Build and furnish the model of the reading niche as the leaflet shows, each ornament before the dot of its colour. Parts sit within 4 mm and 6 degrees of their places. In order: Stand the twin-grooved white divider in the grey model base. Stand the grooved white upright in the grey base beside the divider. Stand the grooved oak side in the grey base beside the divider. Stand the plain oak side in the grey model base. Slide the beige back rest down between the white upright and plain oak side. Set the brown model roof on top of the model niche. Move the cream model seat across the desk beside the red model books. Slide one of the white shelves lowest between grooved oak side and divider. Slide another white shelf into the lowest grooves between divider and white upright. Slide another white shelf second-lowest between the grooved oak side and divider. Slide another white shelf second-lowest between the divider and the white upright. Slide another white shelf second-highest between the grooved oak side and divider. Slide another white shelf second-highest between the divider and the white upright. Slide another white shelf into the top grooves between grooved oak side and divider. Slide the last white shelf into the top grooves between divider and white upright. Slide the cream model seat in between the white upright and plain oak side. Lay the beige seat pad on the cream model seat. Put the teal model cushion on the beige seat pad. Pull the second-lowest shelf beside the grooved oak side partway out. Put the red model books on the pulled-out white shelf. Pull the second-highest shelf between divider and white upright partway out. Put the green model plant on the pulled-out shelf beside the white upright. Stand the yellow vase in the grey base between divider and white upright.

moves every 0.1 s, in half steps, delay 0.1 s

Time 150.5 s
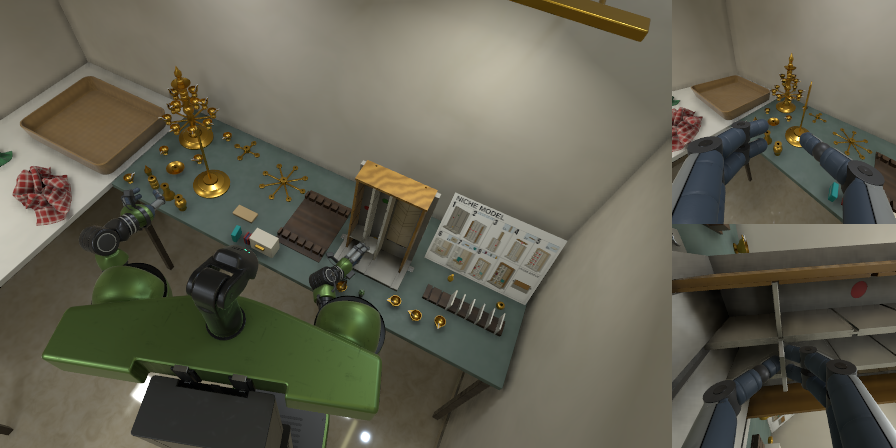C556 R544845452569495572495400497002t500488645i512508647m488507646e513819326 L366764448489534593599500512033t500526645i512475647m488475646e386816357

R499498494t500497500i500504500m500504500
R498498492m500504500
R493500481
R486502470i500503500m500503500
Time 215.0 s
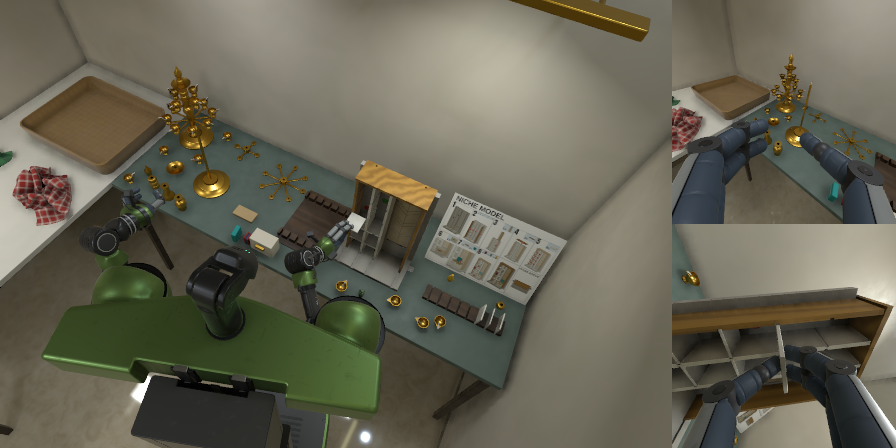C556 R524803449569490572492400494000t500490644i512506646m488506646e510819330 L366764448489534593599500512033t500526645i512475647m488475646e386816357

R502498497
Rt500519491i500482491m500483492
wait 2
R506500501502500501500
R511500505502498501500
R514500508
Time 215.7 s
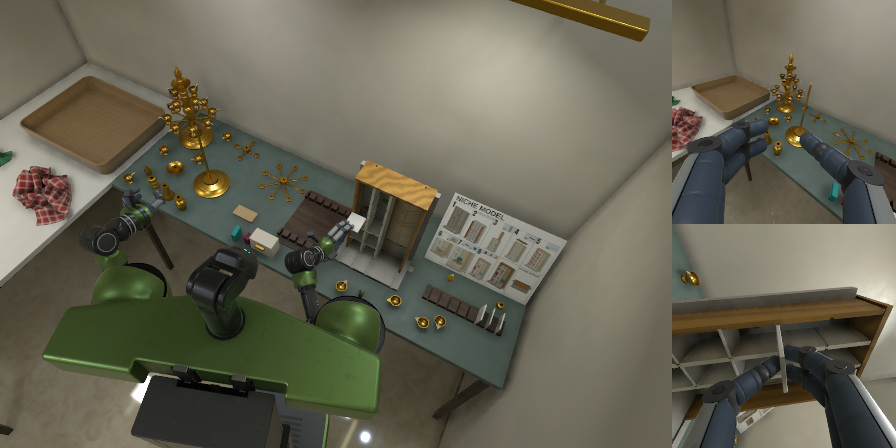C556 R525803450569490572493400493000t500490644i512506646m488506646e510819330 L366764448489534593599500512033t500526645i512475647m488475646e386816357

R511498509
R509498508
R506498506
R505500503
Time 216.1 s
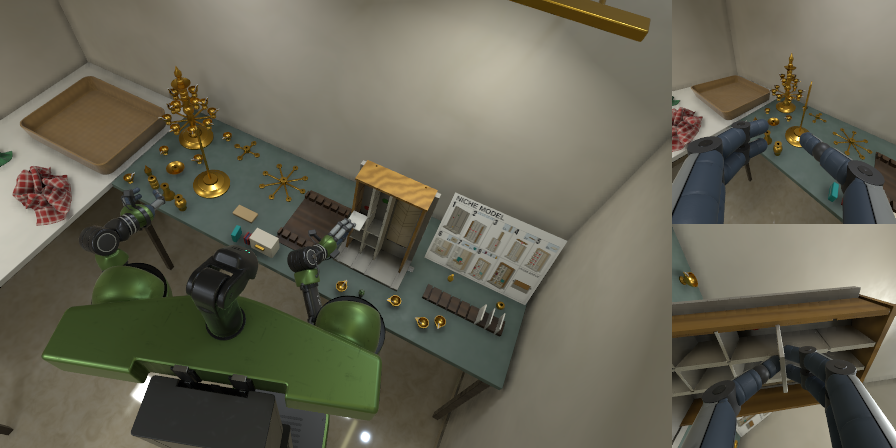C556 R526803451568490573493400493000t500490644i512506646m488506646e510819331 L366764448489534593599500512033t500526645i512475647m488475646e386816357

R503500502
hold
hold
hold
R508498510
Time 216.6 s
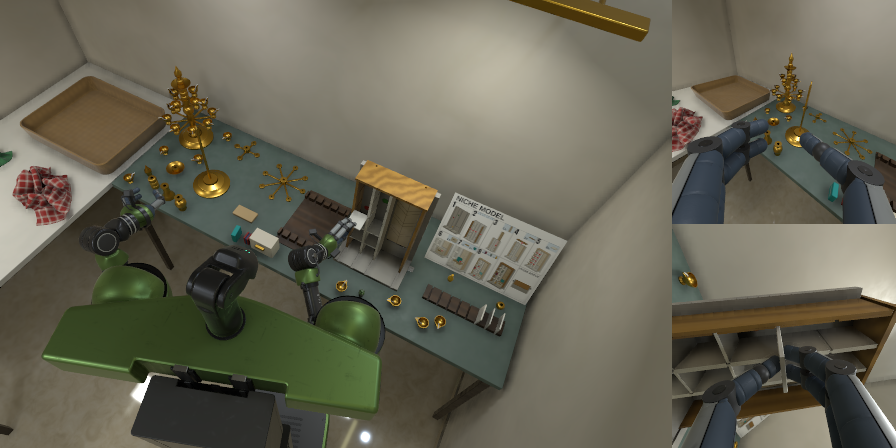C556 R527803452568490573493400493000t500490644i512506646m488506646e510819331 L366764448489534593599500512033t500526645i512475647m488475646e386816357

R516496524499502502500
R521496534
R522498537
R517498529
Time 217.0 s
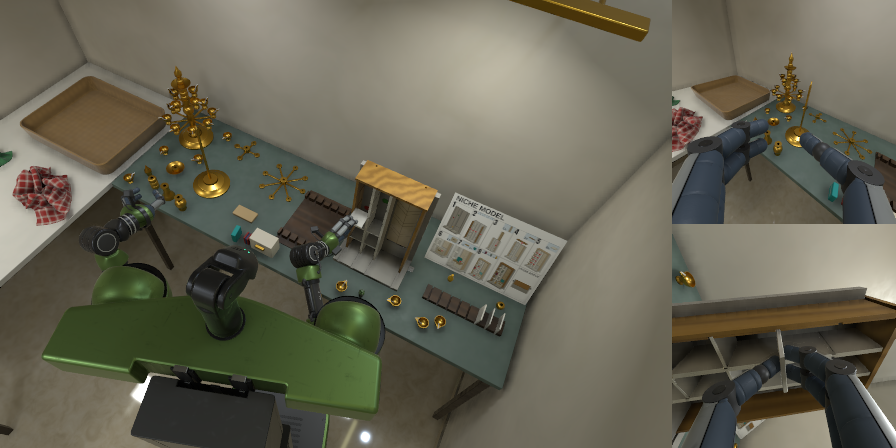C556 R529803456569491572493400493000t500490644i512506646m488506646e509818336 L366764448489534593599500512033t500526645i512475647m488475646e386816357

R512498519
R507498507
R503498502
R503498499
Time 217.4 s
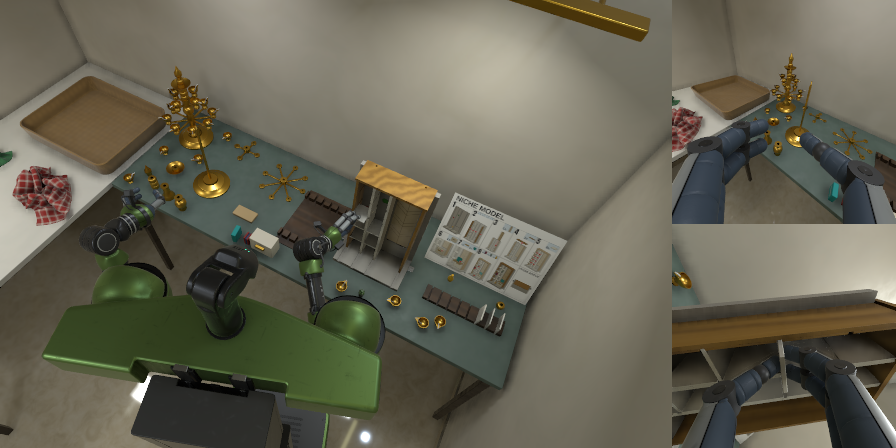C556 R531803459569491572494400494000t500490644i512506646m488506646e509818338 L366764448489534593599500512033t500526645i512475647m488475646e386816357

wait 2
Rt500510496i500491496m500491496
R500500496t500499500i500499500m500499500
Rt500499500i500501500m500501500
R499500494t500498500i500503500m500503500
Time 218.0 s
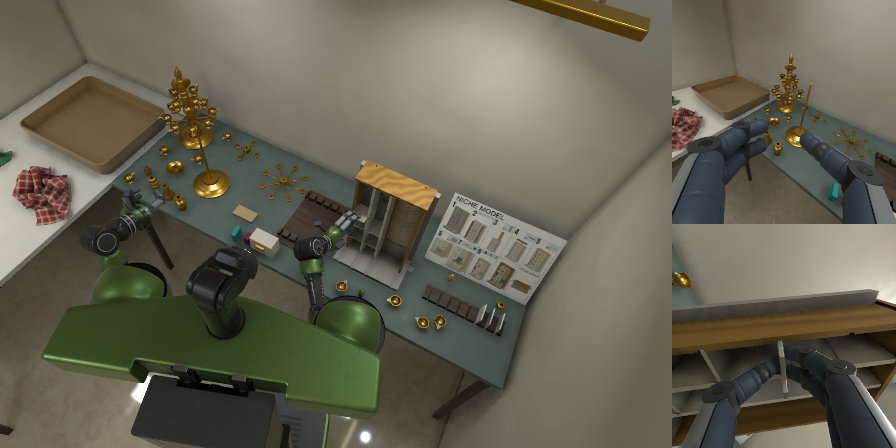C556 R531803460569491572494400494001t500488645i512507646m488507646e509818338 L366764448489534593599500512033t500526645i512475647m488475646e386816357

R499498494t500497500i500504500m500504500
R498498492
R492500479i500502500m500502500
R486504465i500502500m500502500
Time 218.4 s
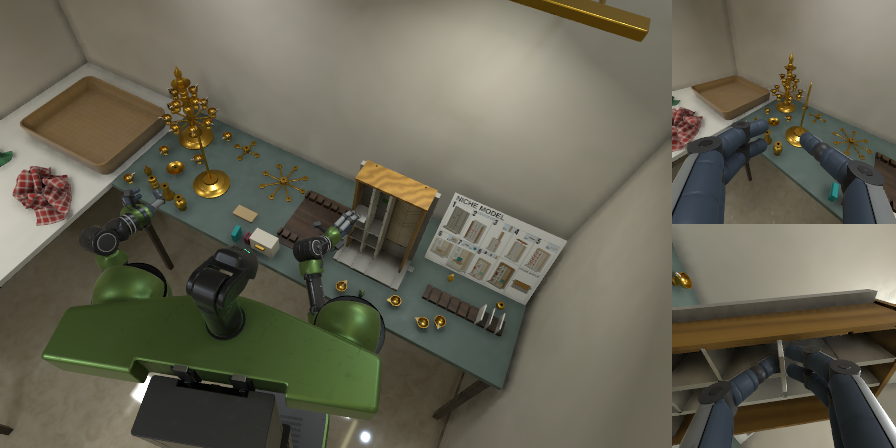C556 R530803459569491572494400494008t500485645i512510646m488510646e509818337 L366764448489534593599500512033t500526645i512475647m488475646e386816357

R495514459t500501500i500503500m500503500
R510524466t500501500i500503500m500503500
R522522490t500500501i500503500m500503500
R526514514t500499500
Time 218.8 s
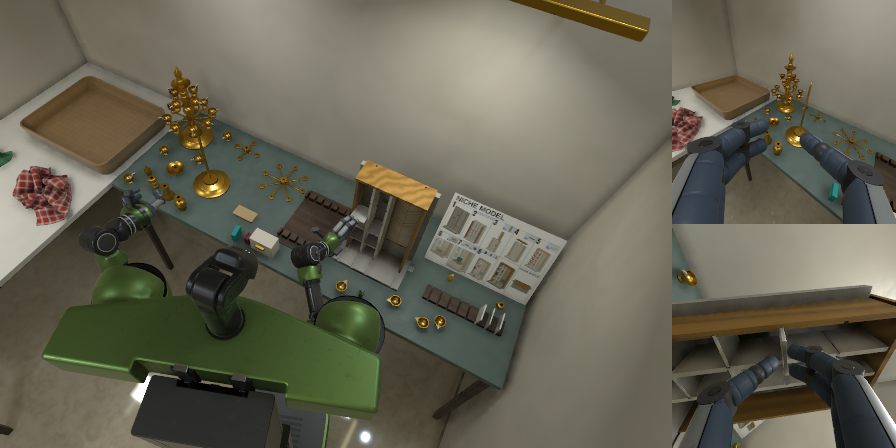C556 R529805454569491572494400494010t500485645i512513646m488513646e510819333 L366764448489534593599500512033t500526645i512475647m488475646e386816357

R526506530t500499500
R524502534
R517500525
R511500516
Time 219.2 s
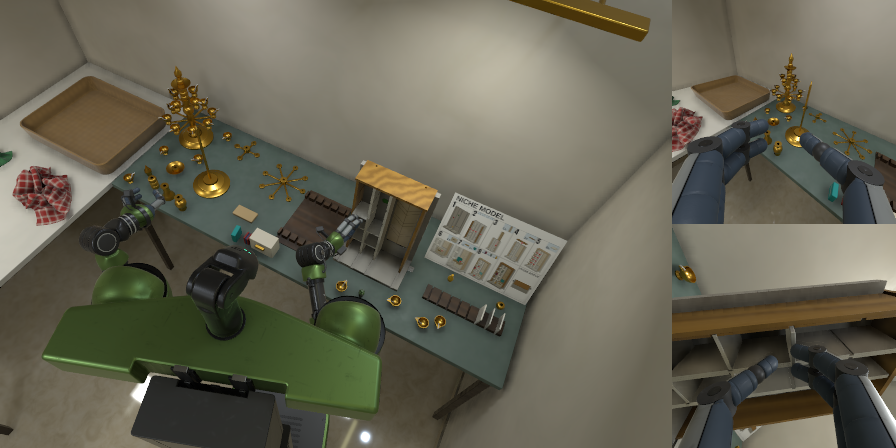C556 R534807458569491572493400493013t500485645i512516647m488514646e510818336 L366764448489535593599500512033t500526645i512475647m488475646e386816357

R507500507499500502500i500498500
R505498503
hold
hold
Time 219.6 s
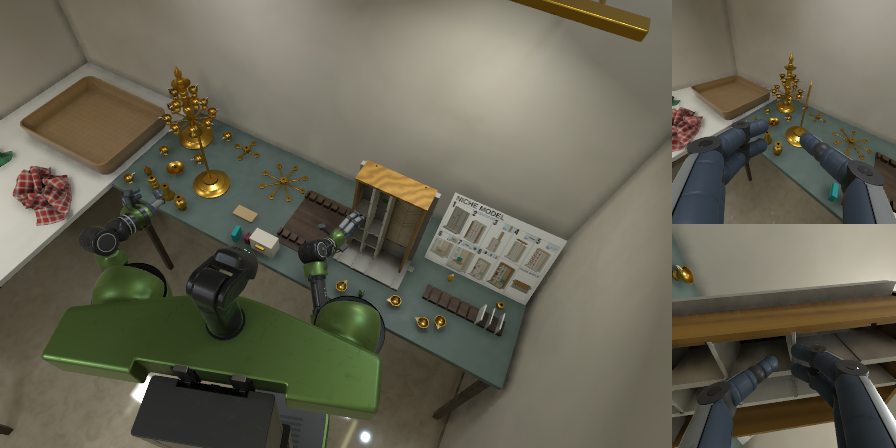C556 R534807460569491572494400494013t500485645i512516647m488514646e510818337 L366764448489534593599500512033t500526645i512475647m488475646e386816357

Ri500497499
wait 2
R493500481
R488502462i500497500
R510512438504500512500
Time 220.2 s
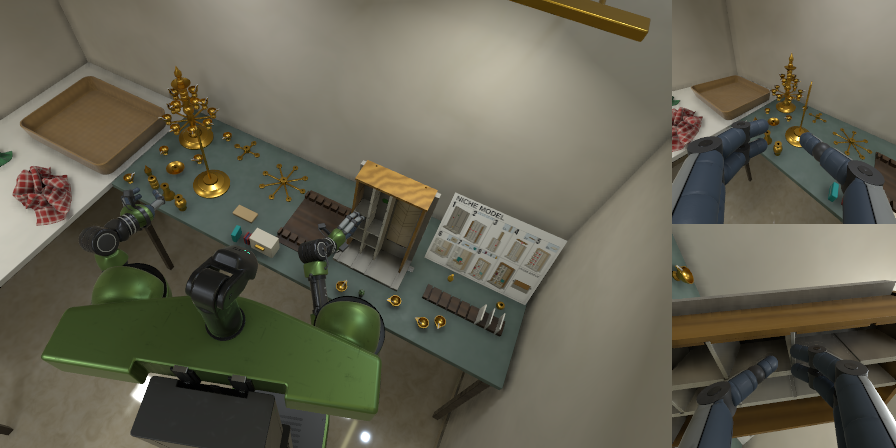C556 R534807459569492572494400494013t500485645i512514646m488514646e510818335 L366764448489535593599500512033t500526645i512475647m488475646e386816357

R542522425508500524500i500500501
R581532423514500535500i500501500
R604538428517498541500i500502500
R617544434517498544500
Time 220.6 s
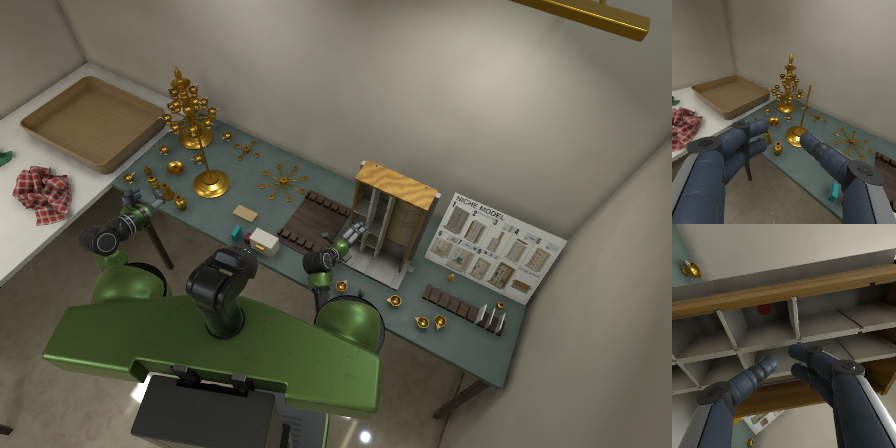C556 R539810449569496572505401491012t500485645i512513647m488514646e513819325 L366764448489534593599500512033t500526645i512475647m488475646e386816357

R620544433518500547500
R619544431519500545500
R615544426521502546500
R612544424522502544500
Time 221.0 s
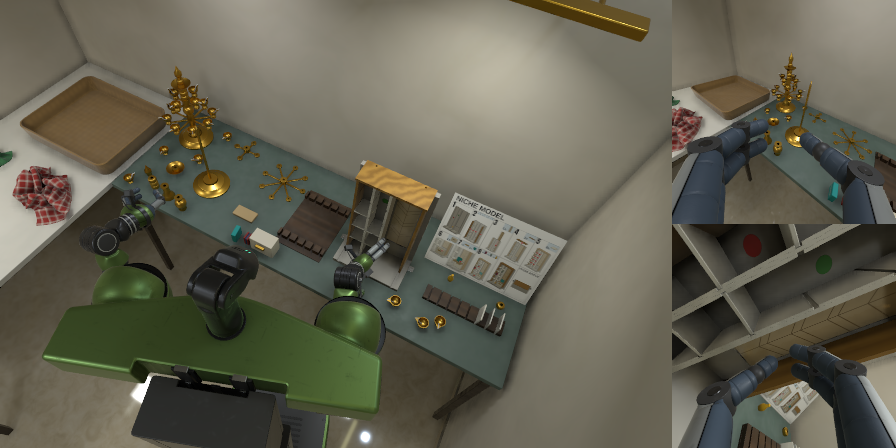C556 R558818439568507573530406482013t500485645i512515647m488514646e512819312 L366764448489534593599500512033t500526645i512475647m488475646e386816357

R611544421522502544500
R611544421522502544500
R611546421522502544500
R611548421524502545500
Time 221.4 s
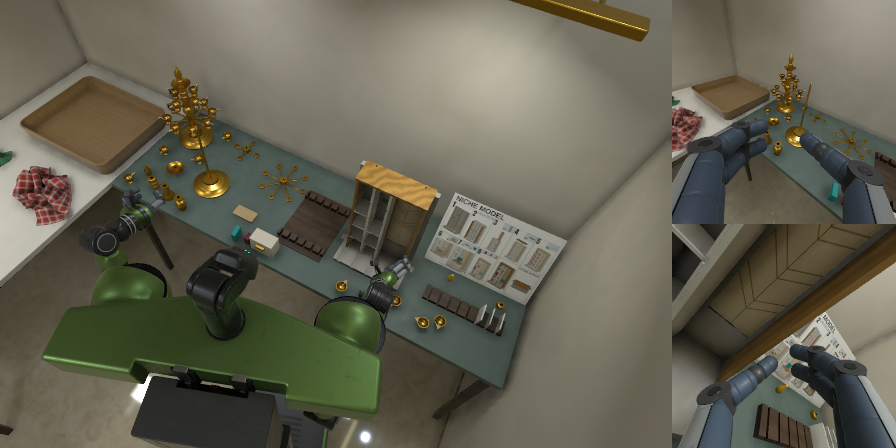C556 R579827425565517574555422470013t500485645i512515647m488514646e504818308 L366764448489534593599500512033t500526645i512475647m488475646e386816357

R612548424525502544500
R613548425525502544500
R615548426526502542500
R615548426526502542500
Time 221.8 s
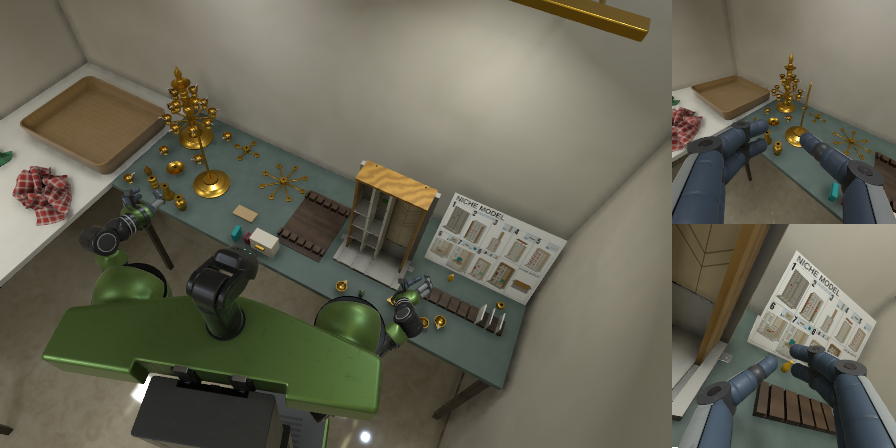C556 R597835413560523576572442461013t500485645i512515647m488514646e507819316 L366764448489534593599500512033t500526645i512475647m488475646e386816357

R614548423526502542500
R611548421526502542500
R610546418526502542500
R608546414526502542500
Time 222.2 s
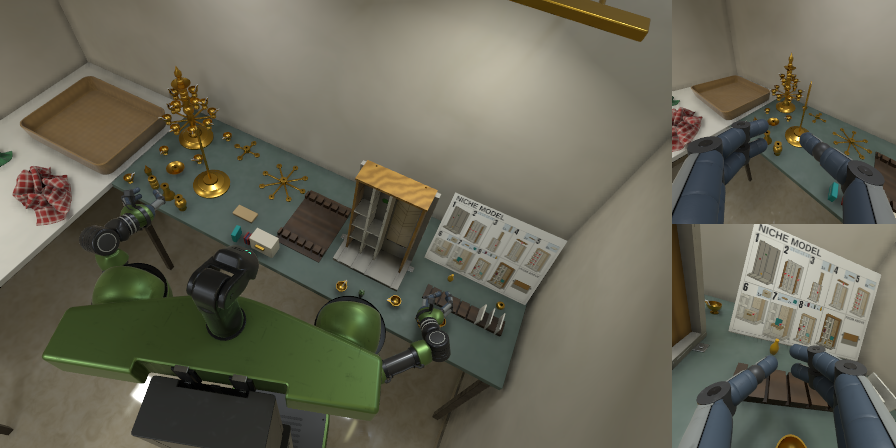C556 R616844401555526579582467454013t500485645i512515647m488514646e520819322 L366764448489534593599500512033t500526645i512475647m488475646e386816357

R607544411526500542500
R604544409526500542500
R602542415524500541500
R592538447519502533500
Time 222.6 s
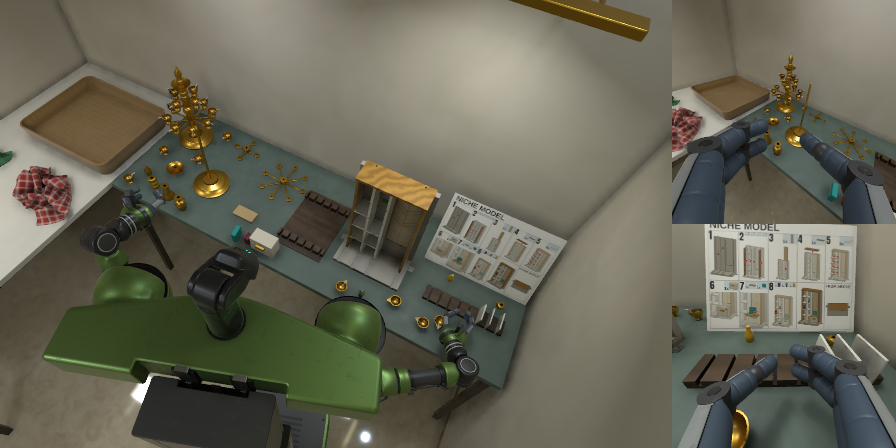C556 R634851387548526584587495451013t500485645i512515647m488514646e542815322 L366764448489534593599500512033t500526645i512475647m488475646e386816357

R579534483515502526500
R556526516
R538518531
R520510529
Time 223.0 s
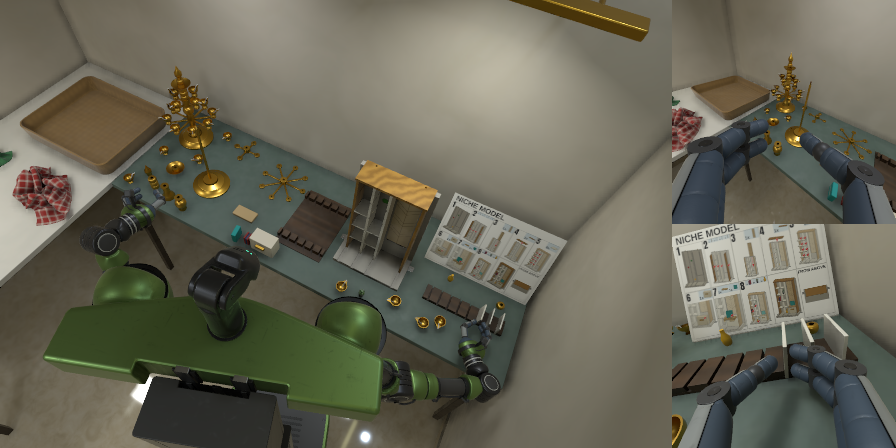C556 R646856383545525585587511451013t500485645i512515647m488514646e557809322 L367764448489534593599501512033t500526645i512475647m488475646e386816357

R510504518499500502500
R504500509
hold
hold
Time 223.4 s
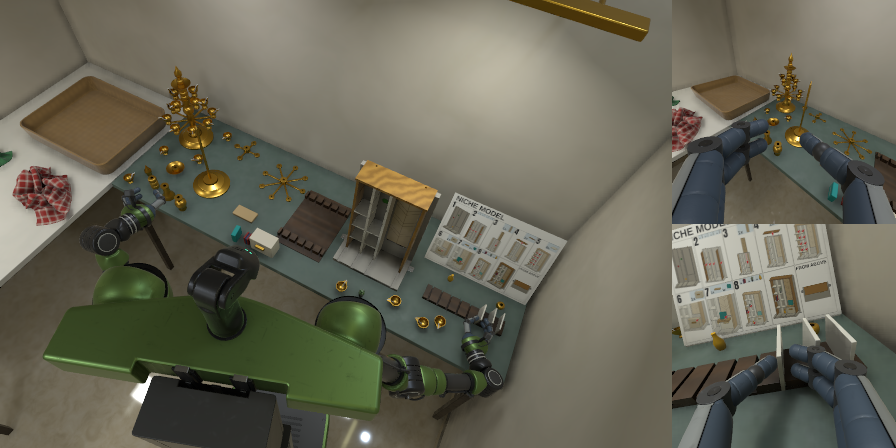C556 R648858387545526585586512451013t500485645i512514646m488514646e562806324 L366764448489534593599500512033t500526645i512475647m488475646e386816357

R500500500
hold
hold
hold
